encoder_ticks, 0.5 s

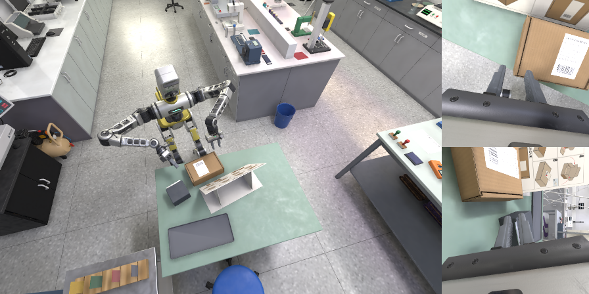R joints 117 63 -122 133 -147 43 -7, 487 -161 129, 80 34 -49, 49 10 87, 13. L joints 131 30 -121 96 -69 71 57, 496 135 168, 27 0 -96, -1 -100 0, 35. Torso joints 267. Base. Camera 1151 -168 1241, -49 25 -83, 47 88 -1
3378,2765,660,3560,373,2535,1971,13,3537,2386,673,3145,1261,2861,2694,35,267,0,0,2048

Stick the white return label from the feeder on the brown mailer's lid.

3378,2764,660,3560,372,2536,1972,13,3540,2402,670,3149,1259,2868,2683,35,267,0,0,2048
